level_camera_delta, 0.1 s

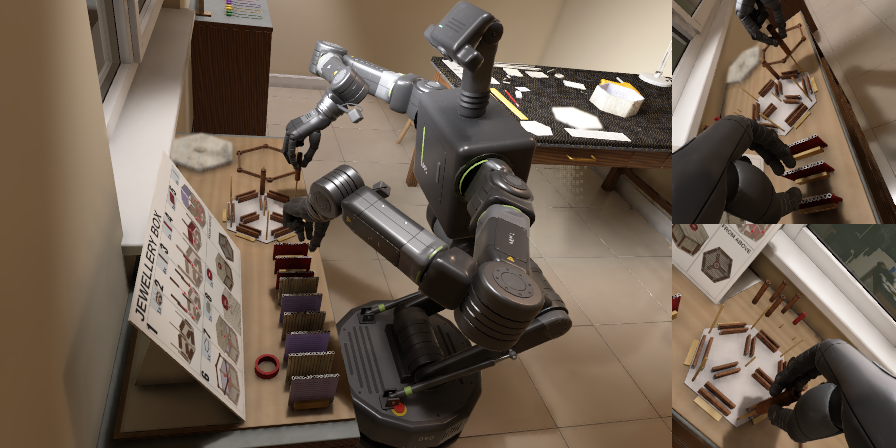R -1 631 1055, -2 100 -1, -94 -2 -34, 6, tips 16 36 124, 24 58 125, 6 56 126, -10 41 60, -22 40 54. L 36 638 766, 0 100 0, 42 0 -91, 20, tips 15 -29 124, 23 -64 125, 6 -64 125, -10 -40 66, -22 -40 60. Base. Camera 775, 9 61 79, 99 -14 0

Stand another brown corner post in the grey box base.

R500516501500500500494t500505499i499498499m500497499r500500500l500500500 L500500500500500500499t500500500i500500500m500500500r500500500l500500500 B500500500
